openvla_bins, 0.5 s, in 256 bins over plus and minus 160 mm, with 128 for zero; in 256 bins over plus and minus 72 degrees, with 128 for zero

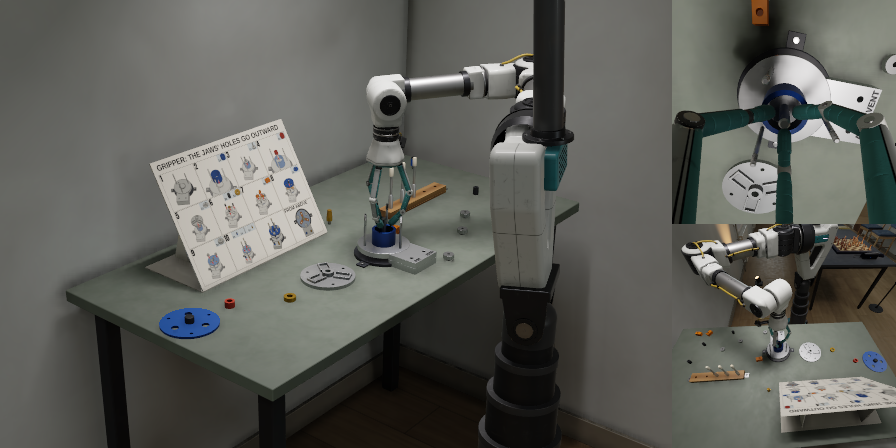R 111 -8 2418, -1 92 40, 52 34 -78, 21, tips 0 -17 199, 14 8 199, -14 8 199. Base. Camera 1043, 1 -92 -40

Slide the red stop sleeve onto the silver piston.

127 116 121 128 128 128 40 128 128 128 128 128 128 128 128 128 128 128 128
